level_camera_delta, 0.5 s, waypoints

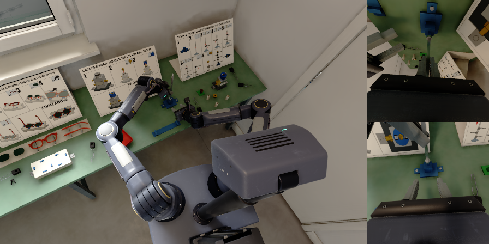R 95 1143 663, -39 64 66, 86 0 51, 45. L 48 1092 736, 56 76 32, -50 0 87, 7. Base. Camera 1949, 10 89 45, 99 -11 0

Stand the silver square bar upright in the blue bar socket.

R500500500 L500513500500500500493 B500500500
